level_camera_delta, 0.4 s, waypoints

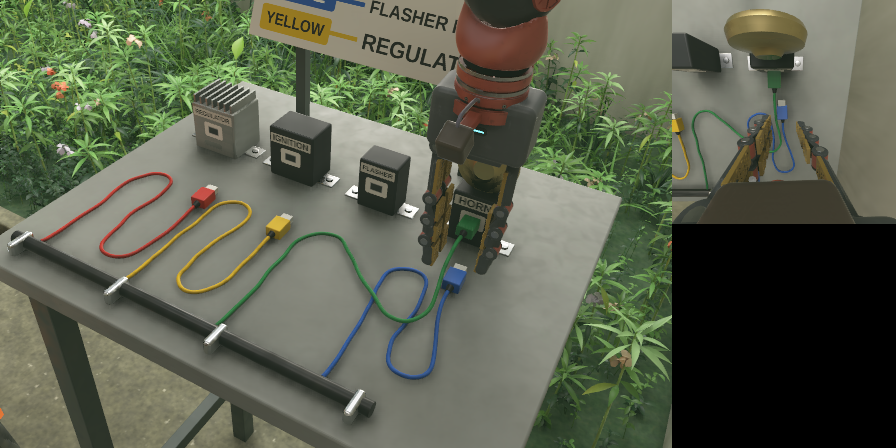R 144 441 529, 0 100 0, 89 0 -46, 40. Camera 509, 2 62 79, 100 -4 0

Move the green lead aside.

R515522494500500500494
